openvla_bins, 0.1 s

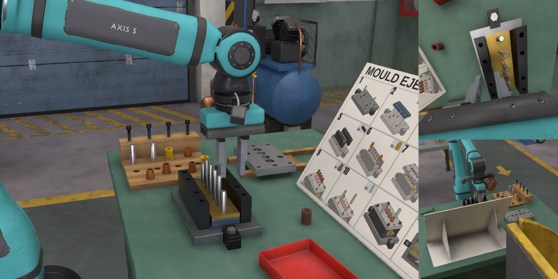R 43 57 855, 0 94 34, -96 10 -27, 28. Camera 431, -1 -94 -34

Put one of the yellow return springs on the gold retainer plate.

124 117 137 128 133 130 64
